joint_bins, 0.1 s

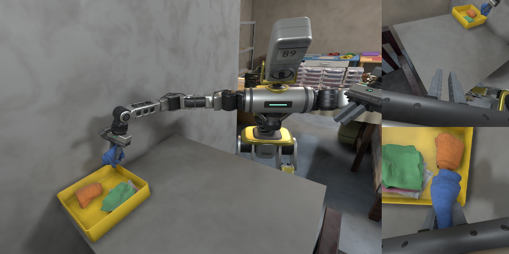R joints 84 87 -74 61 73 -78 -22, 375 -735 153, 21 -33 -92, -11 -94 32, 20. L joints 116 73 -79 125 126 -64 -9, 354 142 348, 29 -71 -64, -92 -38 0, 14. Torso joints 333. Base. Camera 982 -187 637, -86 -23 -45, -22 97 -8

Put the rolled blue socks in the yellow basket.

127 123 127 124 119 128 136 43 128 128 128 128 128 128 128 32 128 128 128 128
